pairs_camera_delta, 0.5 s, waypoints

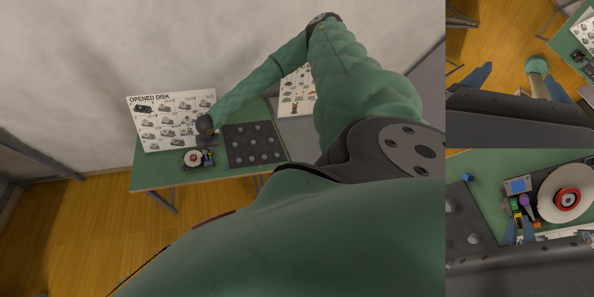R -70 13 838, -1 53 85, -99 12 -8, 13. L -679 -8 149, 0 53 85, 85 -44 28, 110. Base. Head -32 58. Camera 767, 1 -53 -85

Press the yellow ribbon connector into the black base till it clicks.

R: position x=+0 y=+6 z=+10 rotation rx=-0.3 ry=+0.4 rz=+0.8 grip=-13 | L: position x=+0 y=+0 z=+0 rotation rx=+0.0 ry=-0.1 rz=+0.0 | base forward=+0 left=+0 turn_left=+0.0 | head pan=+0.2 tilt=-0.1
